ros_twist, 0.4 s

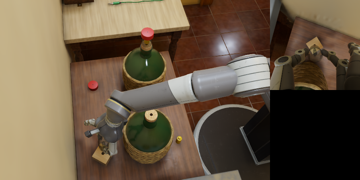R 810 -13 152, 29 7 -96, 23 -97 0, 36, tips 0 -31 175, 30 106 171, 0 29 177, -30 107 171. Base. Camera 793 376 1210, -13 -49 -86, -97 22 2

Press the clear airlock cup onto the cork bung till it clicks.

twist: {linear: {x: -0.117, y: -0.007, z: 0.209}, angular: {x: 0.00, y: 0.00, z: -0.14}}
gripper: {position: 0.021}
thumb: {thumb_x: 0.000, thumb_y: 0.000, thumb_z: 0.000}
index: {index_x: 0.000, index_y: -0.012, index_z: 0.007}
middle: {middle_x: 0.000, middle_y: 0.000, middle_z: 0.000}
ring: {ring_x: 0.000, ring_y: 0.000, ring_z: -0.001}
cmd_vel: {linear: {x: 0.000, y: 0.000}, angular: {z: 0.000}}
